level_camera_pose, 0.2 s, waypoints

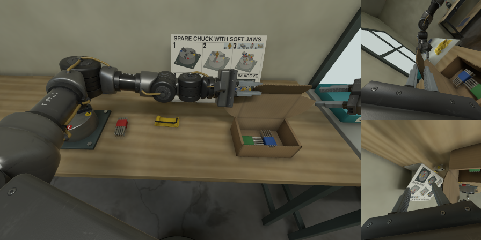R 506 366 458, -59 50 63, -52 36 -78, 53. L 237 299 412, 100 0 -4, -1 91 -42, 16. Base. Head 22 47. Camera 528, 0 73 68, 100 0 0
R626591364441550563448536422053 L559575353600500496499591458016 B500500500 E500500

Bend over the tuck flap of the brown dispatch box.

R626591364441551563448536422053 L559576352600500496499597475013 E497500
